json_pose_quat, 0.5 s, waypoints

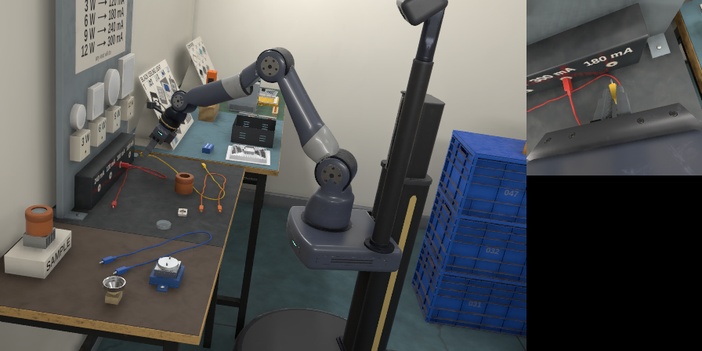R 632 -286 66, 50 -12 -86, -22 -97 1, 11. Base. Camera 595 1465 704, -19 -91 -36, -98 16 13
{"arm": {"position": [0.632, -0.286, 0.066], "rotation": [0.032, 0.959, -0.108, 0.262], "gripper": 0.011}, "base": [0.000, 0.000, 0.000]}

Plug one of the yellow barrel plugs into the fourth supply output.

{"arm": {"position": [0.647, -0.288, 0.057], "rotation": [0.031, 0.958, -0.099, 0.266], "gripper": 0.000}}
